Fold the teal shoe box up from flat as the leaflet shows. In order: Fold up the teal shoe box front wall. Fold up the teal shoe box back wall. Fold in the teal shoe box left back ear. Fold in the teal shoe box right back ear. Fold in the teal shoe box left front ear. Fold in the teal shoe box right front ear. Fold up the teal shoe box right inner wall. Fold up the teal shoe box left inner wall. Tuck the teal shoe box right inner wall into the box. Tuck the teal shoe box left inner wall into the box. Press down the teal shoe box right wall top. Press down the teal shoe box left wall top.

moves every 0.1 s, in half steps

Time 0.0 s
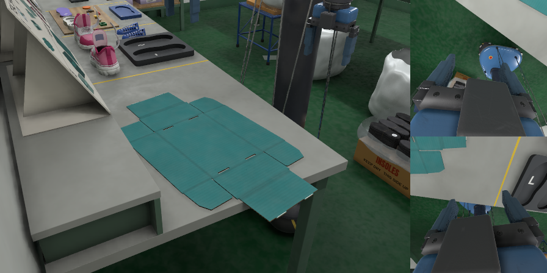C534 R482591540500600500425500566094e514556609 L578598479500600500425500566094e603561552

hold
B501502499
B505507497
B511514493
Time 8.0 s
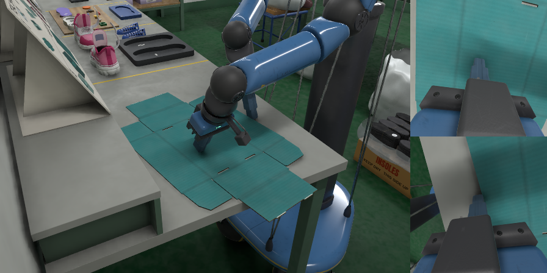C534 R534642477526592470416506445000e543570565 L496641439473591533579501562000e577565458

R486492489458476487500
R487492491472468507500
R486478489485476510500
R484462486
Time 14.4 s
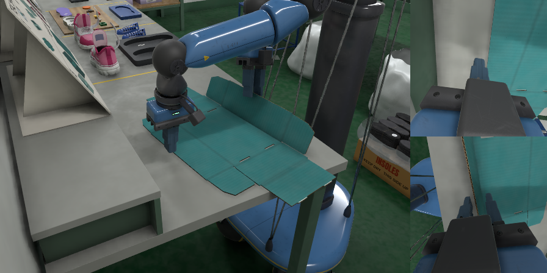C534 R533623478498594465424476440030e544569578 L479634428494599508586501551000e554552452

R500452496502498486500
R478478478505498473470
R452496452506498462500
R439522443503498461500
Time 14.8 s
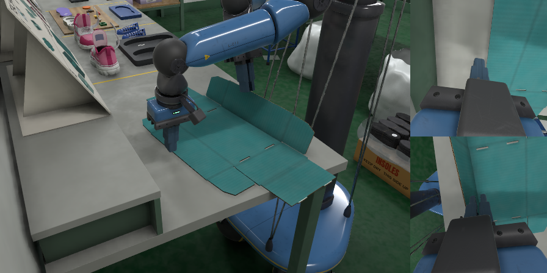C534 R526620471519593467422495438002e544570568 L479634428493599508586502551000e554552452

R449568456499498476500
R470596479498500492500 L500510500496500497500
R488588495 L504526504488500490500
R499566503 L506534508485500487500
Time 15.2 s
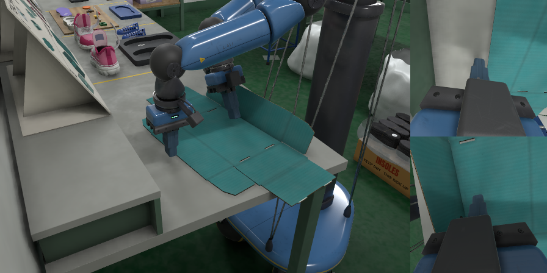C534 R520638467527591467422501438000e540570557 L480638428498600503586500551000e551551453

R502548504 L504526504
R501532502 L503514501
R501518502
L499504498500500500500
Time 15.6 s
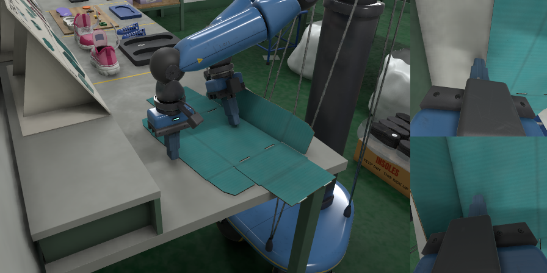C534 R520641467526590466422499438000e539570556 L480641429500600500586500551000e548548453

hold
R501518502
hold
hold
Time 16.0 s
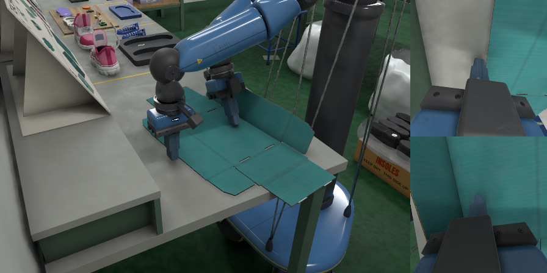C534 R520641467526590466422500438000e539570556 L480641429500600500586500551000e548548453

L496502496
hold
hold
hold
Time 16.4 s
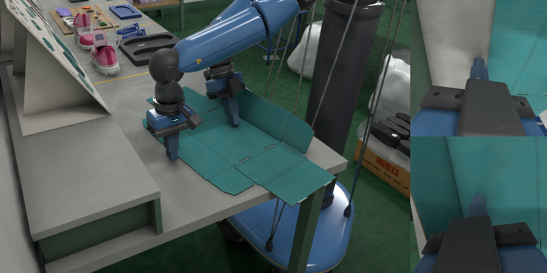C534 R520641467526590466422500438000e539570556 L480641428500600500586500551000e547548453

L498512501
L503522505500502500500
R501520502 L507518510
L514508511504500503500
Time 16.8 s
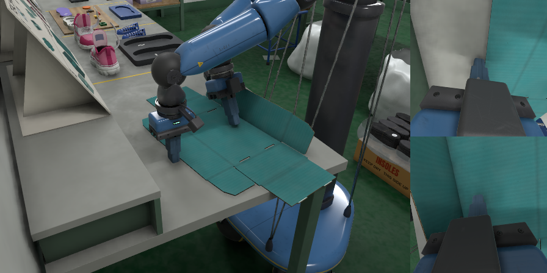C534 R520641467526590466422500438000e539570556 L481643430499600500586501550000e547548453

L513502509524500517500
L510496506545500532500
L511494508554496538500
R500520500 L512492507555488535500
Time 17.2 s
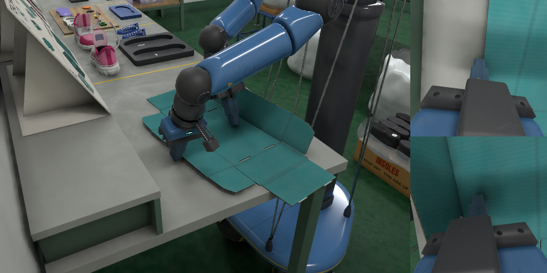C534 R521641467527590467422500438000e539570556 L482642431474592530584505554000e559555450

L511494504543474515500
L510496502528468493500
L512484505514478488500
L515468508
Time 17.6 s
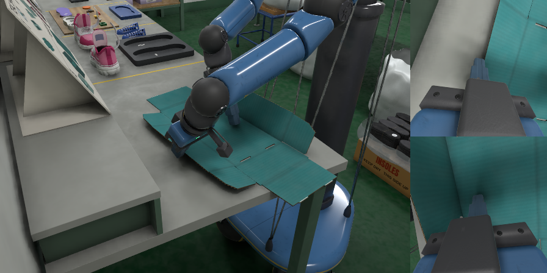C534 R521641467527590467422500438000e539570556 L483638431467586540572496569000e563556447

L520462514
L527462518
L531464523
L535470525
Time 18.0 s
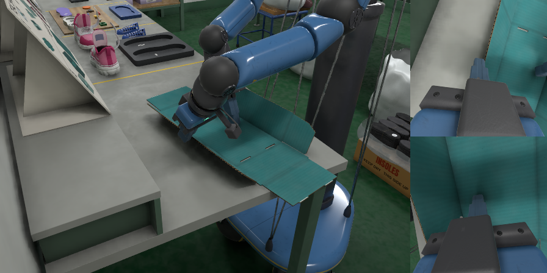C534 R521641467527590466422500438000e539570556 L488629435467586539572496569000e571562453

L539476530
L545484533
L549494536502502499500
L550504538502504499500
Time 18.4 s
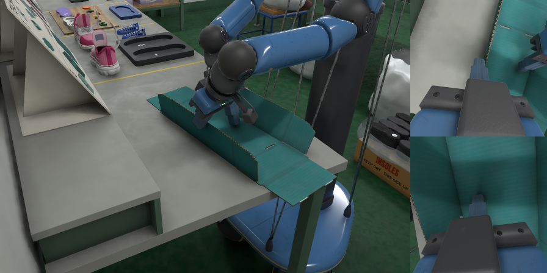C534 R521641467527590466422500438000e539570556 L497625442467586540573496568000e582566460

L548512539499510503500
L545520536497512504500
L542532535499510503500
L536538529499508503500
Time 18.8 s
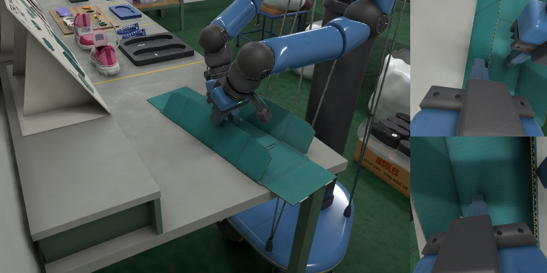C534 R521641467526590466422500438000e539570556 L507629450467586540578500563000e592569466

L525534519
L513526509
L508520507
L504514503
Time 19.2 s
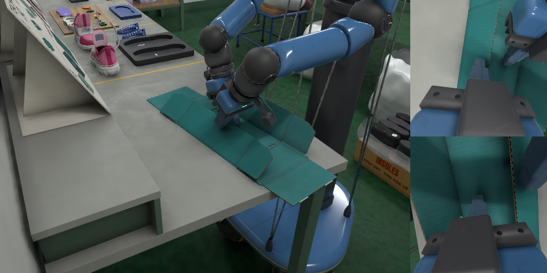C534 R521641467526590466422500438000e539570556 L509631451466585540578502562000e595569468

L489496492502500495500
L474478479502498495500
L460470468503496496500
L455472462500494496500
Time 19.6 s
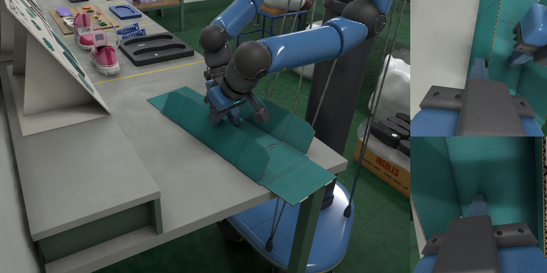C534 R521641467526590466422500438000e539570556 L503626447468586540577499564000e590569465

L456470466492500493500
R498518501503500501514 L464466473484506490514
R493510504503500501507 L480468478480506486507
R483494506504500504512 L499476480475502481512
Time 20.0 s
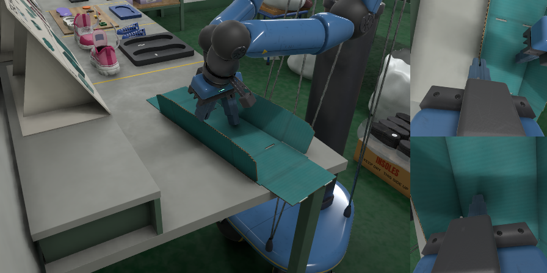C534 R520641468526591468422501438003e539570556 L497619441477593530578500562010e582567461

R458456514512504510500 L515486468478496482500
R435418521518506514509 L527494451483494484505
R420412524522508514500 L539498439487492487500
R411424524525510514509 L543500434487492487524
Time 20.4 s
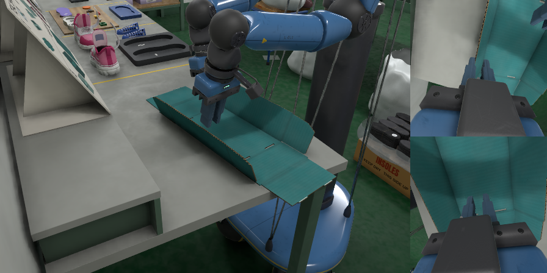C534 R505626472517596479419502442026e537570554 L504618430487598516575499566023e580566460

R402452517523510515500 L542504435487492487500
R393478510521510512508 L539506439488490486508
R386492505522510509500 L540508440489490483500
R385494501522510509509 L537508439489490483509
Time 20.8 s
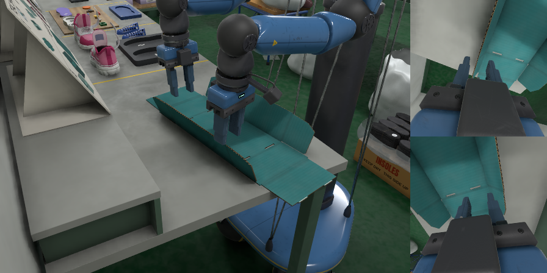C534 R481621474508600494414504449043e527567542 L513619416498600507570496571043e580566458

R397494499520508508500 L534506447491492487500
R418494500514506506500 L529506459495494489500
R453496501509504505500 L518502478496496493500
hold
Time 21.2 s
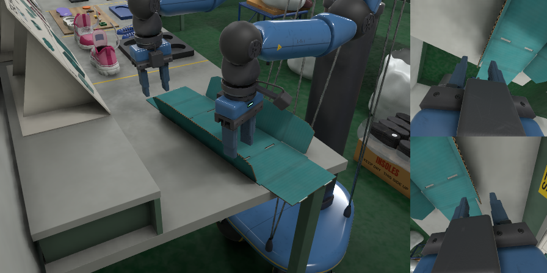C534 R467620474505600503412506453045e517561533 L518620409504600504566494575045e579565455

hold
R501500502
hold
hold
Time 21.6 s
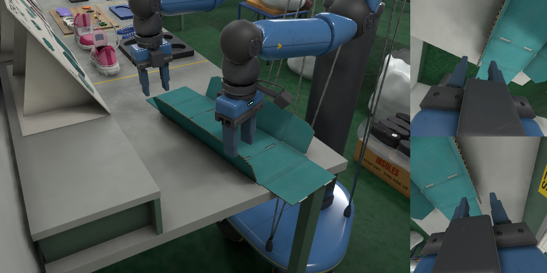C534 R467620474504600503412505453045e517561532 L518620409504600504566494574045e579565455

hold
R503502501
hold
hold
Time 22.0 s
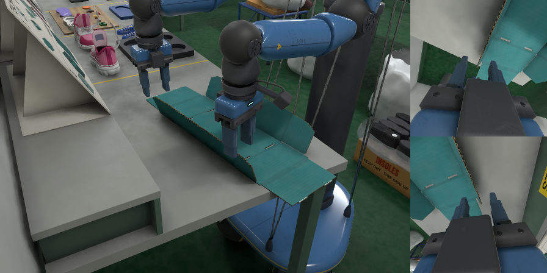C534 R467620474504600503412505453045e517561533 L518620409504600504567494574045e579565455

L501500502
hold
R501512502502496495490 L504512503503504496490
R507534505509486487500 L508536507510512488500
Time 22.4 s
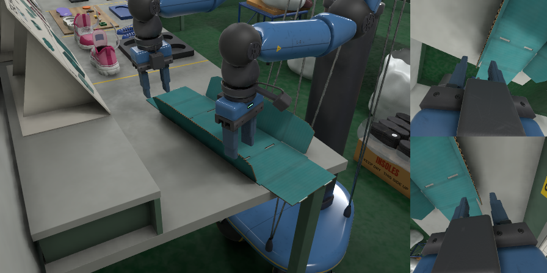C534 R467622474507600505414509450045e516561532 L518622410507600505568492573045e579565455

R511548508514482482481 L512550510516516483481
R510548506511482481500 L512548510517518485500
R504534504508488485460 L508534507511512490460
R504512503504494494500 L504514503504506496470
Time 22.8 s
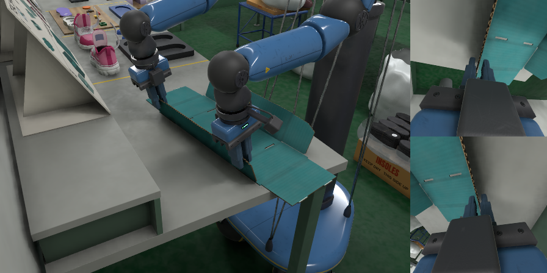C534 R469631475518597514422523442008e510556526 L520631411518597514574478564009e573562451

hold
R503500501
R507500505502518504500 L508498507496482497500
R520496513507548510500 L518494518492454493500
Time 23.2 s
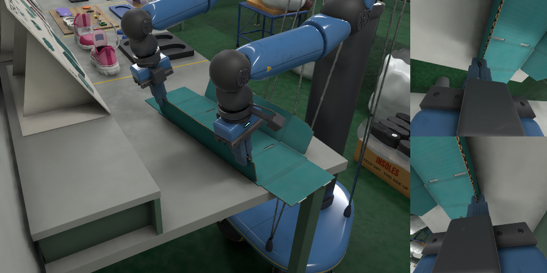C534 R471630477518597514416523450003e511557527 L522630412518597514567478571006e574562451

R530494516512566512500 L523492529488434490500
R537494515512572512500 L520490532488428490500
R536496509512574512500 L516492532488428490500
R533496504514574511500 L510494533488428490500
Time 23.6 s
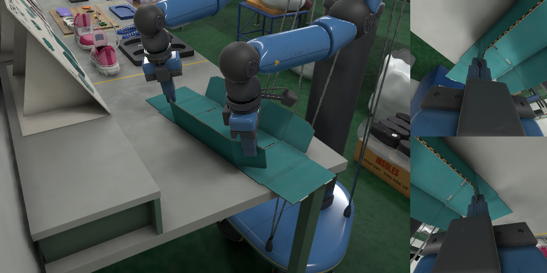C534 R477629479517598513401517503002e517561532 L526629419518597514519483597006e580565456

R532496498513574509500 L502494532488428488500
R530498492513574509500 L496496529488428488500
R527498487513574509500 L491498527487426491500
R525498483513572509500 L489498528487426491500
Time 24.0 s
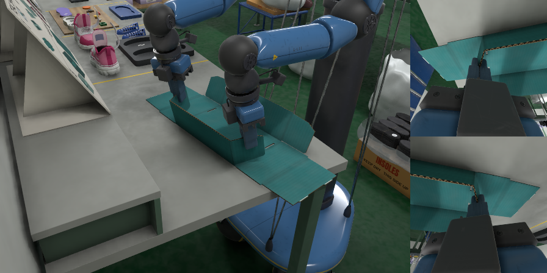C534 R483628478518597514414508550002e520562533 L526628424518597514470492595006e582566460

R523500480513572509500 L485498528488428490500
R522502478512574510500 L481498525488428490500
R519502475512574510500 L479500521488428490500
R514502473512572510500 L478500518488428490500
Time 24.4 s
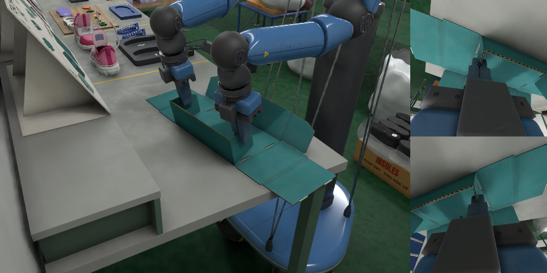C534 R488628473518597514459494591002e521562531 L521628430518597514420506560006e581566461

R511504472513572509500 L474502515487430491500
R506504472512572510500 L472502511487428491500
R504504476509560509500 L478502509489440492500
R501504484505538506500 L487502504495462494500
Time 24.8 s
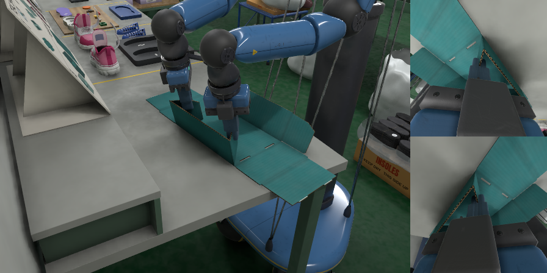C534 R489628467517597514507484599002e520560527 L516628432518597514402515516002e577565460

R502502499500502500540 L500504500500498500540
R503500514495462494540 L516500497504538504540
R499498525489438492540 L525500492511562508540
R494498529488432490540 L530500488512570510540
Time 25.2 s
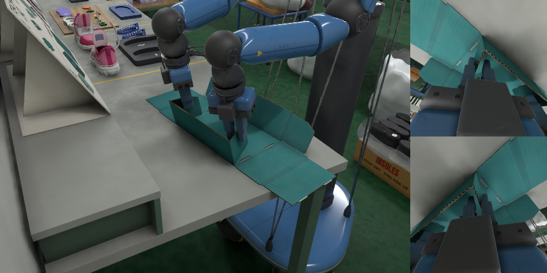C534 R488628470517598514483489598016e521561529 L519628432518597515408511539019e579566460

R486494529488440490529 L525496479509560509526
R473490527492456493500 L520490468507544505500
R469478518494472501500 L510476466502528508500
R470456503489482510500 L498456470494516514500
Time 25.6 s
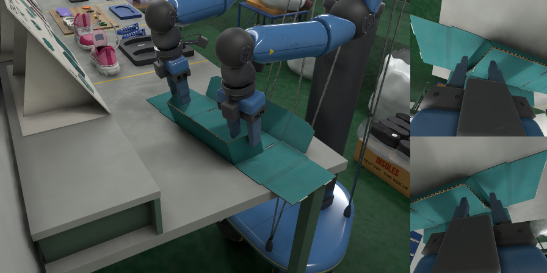C534 R483624475515598512449497586045e521562532 L523624425515598513428502569045e581566460

R477450498486492516500 L494452478486508518500
R485458501484498521500 L497458484483502520500
R498474510486506520500 L509474496482492518500
R513490522488520517500 L526490507486480516500
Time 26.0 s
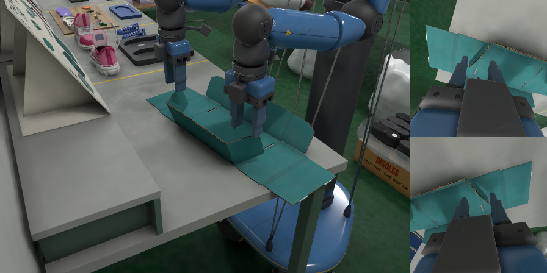C534 R480616476501600501450500587045e525565539 L523617422501600500426500568045e588568464

R527502536488536512500 L541502520491466513500
R541504547487548511500 L554506529493452512500
R552506557488560508500 L565506537494440514500
R559506565487568506500 L576506545495432513500
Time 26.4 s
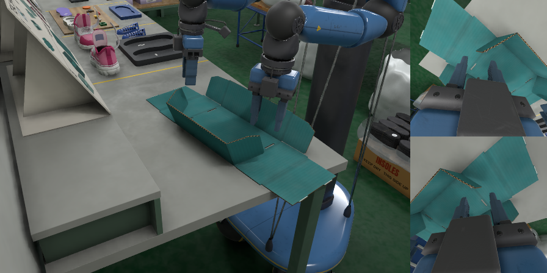C534 R488617485493600494481504598045e537570555 L534618428493600494409495540045e605570474

R564506567487570504500 L579506548500430513500
R564508567485572501500 L579506548503428514500
R560508564486570498500 L577508547503430514500
R558506558486564498500 L570508543503436514500
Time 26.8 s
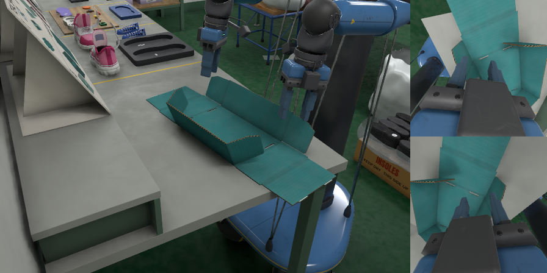C534 R502619500486598489534515593045e550569575 L551619438486598489402485488045e626566488

R550506551487556500500 L561506537504444512500
R541506542488546499500 L550504529503454510500
R527504527492530497500 L532502520502470508500
R511502513497512499500 L513502509502488504500
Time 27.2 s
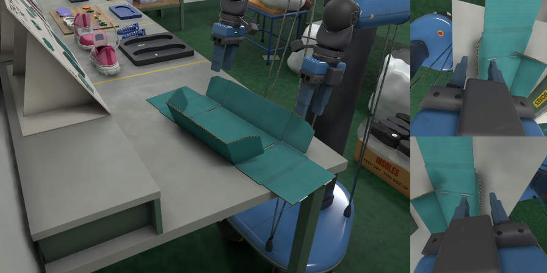C534 R512620510482597486564522574045e555565590 L563620445482597486414478454045e639559497

hold
hold
R499500498
R496512497499506498491 L496512497500496500491
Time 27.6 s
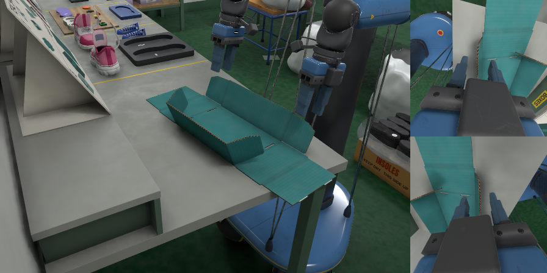C534 R511620509482597486564522573045e555564590 L562620445483597486414478454045e640559497

R492536493496514497500 L491536495503488501500
R488548490496518497481 L488548493504482503481
R488548490496516497500 L487548491504482503500
R489534492499512498462 L489534492502488504460
